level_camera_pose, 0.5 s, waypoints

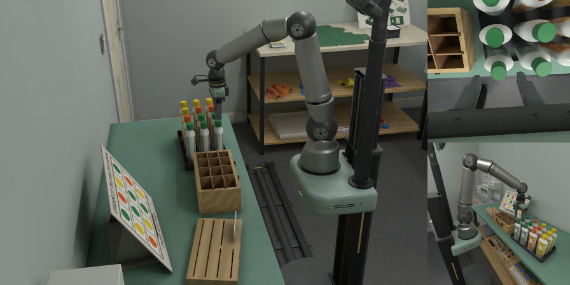R -17 805 1764, 0 100 0, -16 0 99, 54. Base. Camera 1032, -2 47 88, 100 4 0
R496701691500600500484500599054 B500500500

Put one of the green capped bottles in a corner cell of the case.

R495711691500600500483500599054
